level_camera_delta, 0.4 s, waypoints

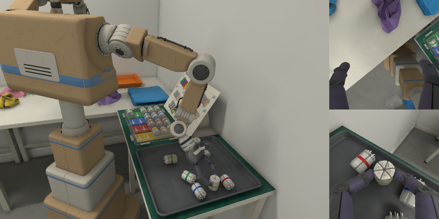R 214 581 561, 60 66 -45, -60 0 -80, 32, tips 0 -25 146, 0 24 146. L -488 261 1283, 0 100 0, 94 0 -34, 126, tips 0 75 146, 0 -74 147. Base. Camera 634, 2 45 89, 100 -5 0

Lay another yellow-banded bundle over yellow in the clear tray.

R478450550510507512485t500511497i500483495 L500500500 B500500500
